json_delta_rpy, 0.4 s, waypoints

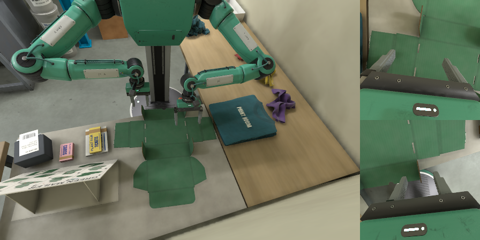R 400 -121 112, 20 0 -98, -1 -100 0, 60. L 523 117 99, 49 0 -87, 0 -100 0, 110. Base. Camera 957 -41 863, -50 13 -85, 13 99 8

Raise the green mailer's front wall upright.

{"right": {"position": {"x": 9.6, "y": 3.8, "z": -34.7}, "rotation": {"roll": -0.2, "pitch": -12.0, "yaw": 0.0}, "grip": 0.46}, "left": {"position": {"x": 1.5, "y": 4.7, "z": -22.9}, "rotation": {"roll": 0.0, "pitch": 0.1, "yaw": 0.0}}, "base": {"forward": -0.1, "left": 0.0, "turn_left": 0.0}}
